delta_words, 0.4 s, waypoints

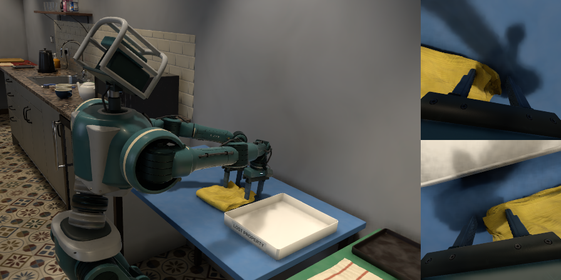R 212 686 1396, -8 99 -6, -80 -10 -59, 58. L 130 687 1500, -9 99 -6, 79 10 60, 61. Base. Camera 1507, 2 31 95, 100 -5 0

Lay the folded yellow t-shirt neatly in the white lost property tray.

R left 1 down 4 L left 1 down 4 near 1 B500500500
